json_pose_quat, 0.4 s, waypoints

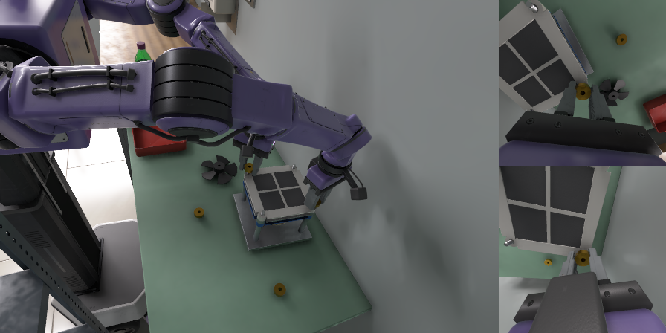R 625 -311 162, 0 0 -100, 94 35 0, 27. L 491 -175 162, 0 -1 -100, -76 64 0, 27. Base. Camera 288 -655 696, 27 64 -71, 96 -27 13
{"right": {"position": [0.625, -0.311, 0.162], "rotation": [0.002, 0.570, 0.822, 0.002], "gripper": 0.027}, "left": {"position": [0.491, -0.175, 0.162], "rotation": [0.001, 0.422, -0.907, 0.003], "gripper": 0.027}, "base": [0.000, 0.000, 0.000]}

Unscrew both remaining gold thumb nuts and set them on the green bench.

{"right": {"position": [0.609, -0.358, 0.174], "rotation": [0.002, 0.696, 0.718, -0.002], "gripper": 0.000}, "left": {"position": [0.507, -0.124, 0.170], "rotation": [0.001, 0.197, -0.980, 0.003], "gripper": 0.000}}
